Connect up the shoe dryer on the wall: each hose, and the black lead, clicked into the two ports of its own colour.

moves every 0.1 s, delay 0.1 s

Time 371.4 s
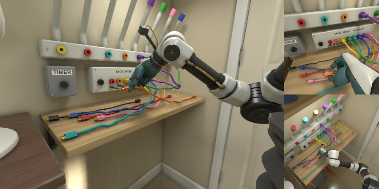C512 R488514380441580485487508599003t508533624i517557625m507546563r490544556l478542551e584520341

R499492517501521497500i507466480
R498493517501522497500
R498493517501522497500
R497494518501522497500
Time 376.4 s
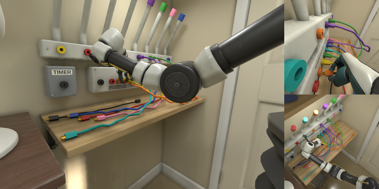C512 R478513417471585543583500555005t511532624i516557625m507545562r490543555l478543550e527503333

Rt507521493m500500501
hold
Rt504521493
hold
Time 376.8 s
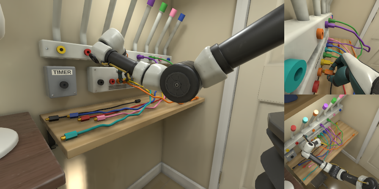C512 R478513417471585543583500555005t513532624i516558625m507545563r489543556l478542551e527503333

Rt510510499i503482493
Rt517521494
Ri503483493
Rt513524493i503486495
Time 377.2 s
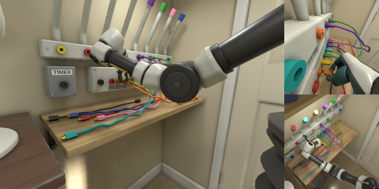C512 R478513417471585543583500555006t520530626i516556625m507545563r489543556l478542551e527503333

Rt508520494
Rt500516496i502487495
Rt493512497i501487495
hold
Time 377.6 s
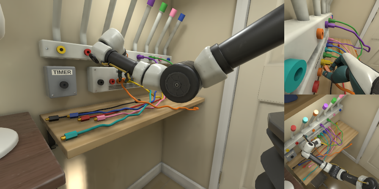C512 R478513417471585543583500555002t529534625i516558625m507546563r489543556l478542551e527503333

hold
hold
hold
hold
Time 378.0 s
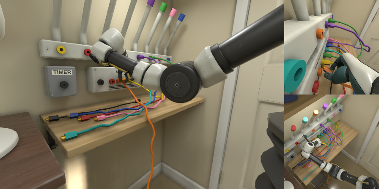C512 R478513417471585543583500555004t525533626i516558625m507546563r489543556l478542551e527503333

hold
hold
hold
hold
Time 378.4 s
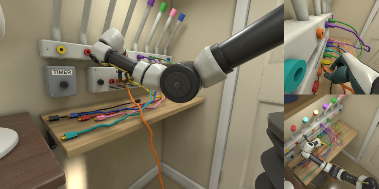C512 R478513417471585543583500555004t525533626i516558625m507546563r489543556l478542551e527503333

hold
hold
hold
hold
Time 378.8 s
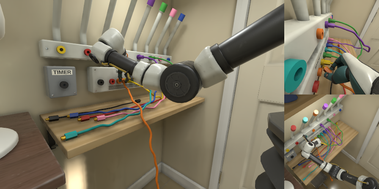C512 R478513417471585543583500555004t525533626i516558625m507546563r489543556l478542551e527503333

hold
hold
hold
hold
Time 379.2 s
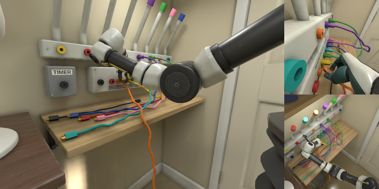C512 R478513417471585543583500555004t525533626i516558625m507546563r489543556l478542551e527503333

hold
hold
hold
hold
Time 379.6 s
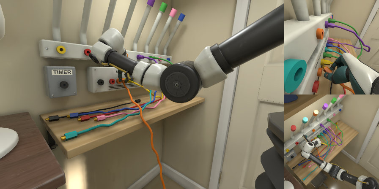C512 R478513417471585543583500555004t525533626i516558625m507546563r489543556l478542551e527503333

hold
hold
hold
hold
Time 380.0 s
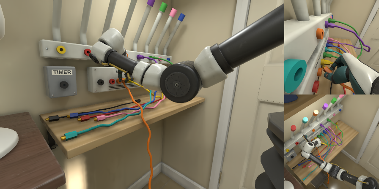C512 R478513417471585543583500555004t525533626i516558625m507546563r489543556l478542551e527503333

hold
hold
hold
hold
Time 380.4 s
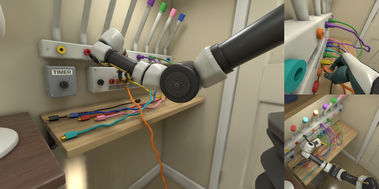C512 R478513417471585543583500555004t525533626i516558625m507546563r489543556l478542551e527503333

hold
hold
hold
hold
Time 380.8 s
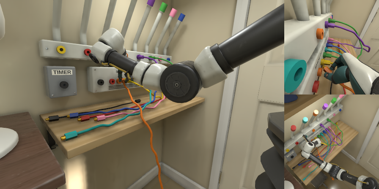C512 R478513417471585543583500555004t525533626i516558625m507546563r489543556l478542551e527503333

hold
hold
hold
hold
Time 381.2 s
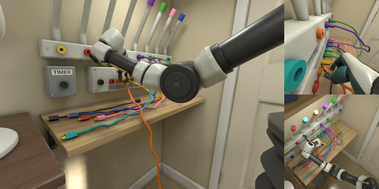C512 R478513417471585543583500555004t525533626i516558625m507546563r489543556l478542551e527503333

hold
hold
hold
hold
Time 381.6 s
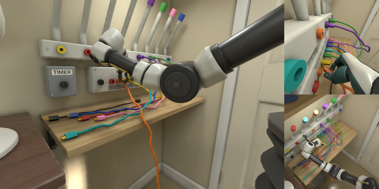C512 R478513417471585543583500555004t525533626i516558625m507546563r489543556l478542551e527503333

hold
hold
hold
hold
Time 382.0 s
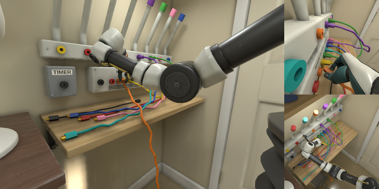C512 R478513417471585543583500555004t525533626i516558625m507546563r489543556l478542551e527503333

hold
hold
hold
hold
R502498497t500514496
